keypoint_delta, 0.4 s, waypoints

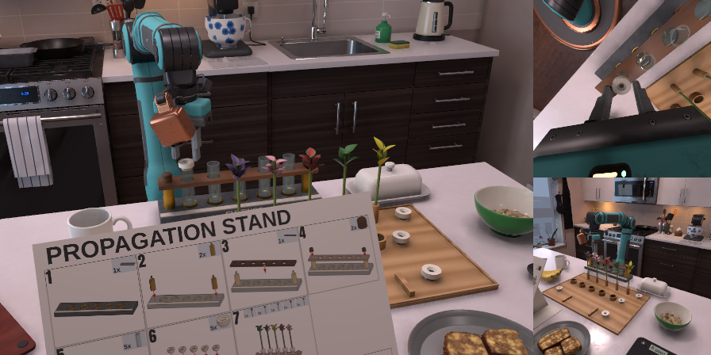R -177 435 1065, 0 100 0, 97 0 -26, 37. Camera 582, 0 42 91, 100 1 0

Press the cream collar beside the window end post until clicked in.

R500499499511500498488500504
